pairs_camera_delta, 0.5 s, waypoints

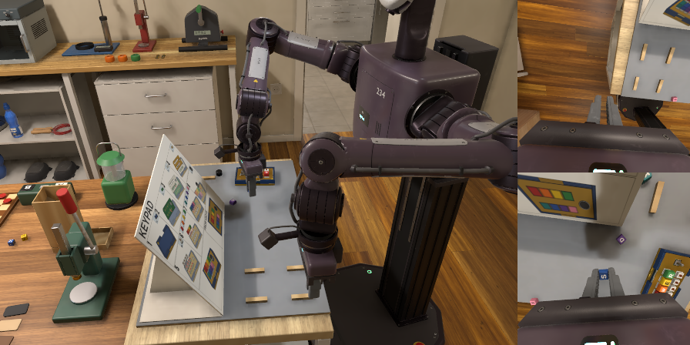R -23 53 1215, 3 83 55, -27 -52 81, 17. L 103 220 762, 3 83 56, -9 -55 83, 10. Base. Camera 800, -3 -83 -56

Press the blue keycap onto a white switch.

R: position x=+24 y=-76 z=+118 rotation rx=+0.7 ry=+11.2 rz=+7.1 grip=-17 | L: position x=+0 y=+1 z=+0 rotation rx=+0.1 ry=+0.2 rz=-0.3 grip=+1 | base forward=+0 left=+0 turn_left=+0.0
